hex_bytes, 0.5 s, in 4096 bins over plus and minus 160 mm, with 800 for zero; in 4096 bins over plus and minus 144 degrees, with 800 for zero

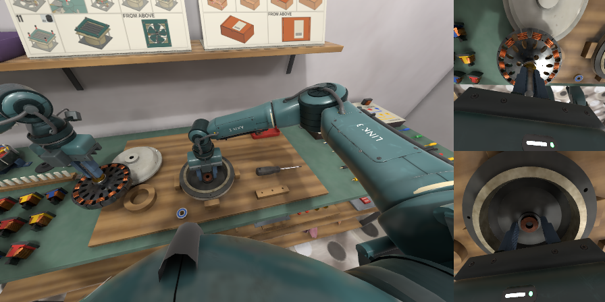R -74 476 349, 0 100 0, 98 0 22, 45. L -377 343 262, 0 100 0, 100 0 1, 14. Base. Camera 518, 0 70 71, 100 0 0

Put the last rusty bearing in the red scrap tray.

7FB7FD8027FF800800C9F800800800800800800FFC800800800
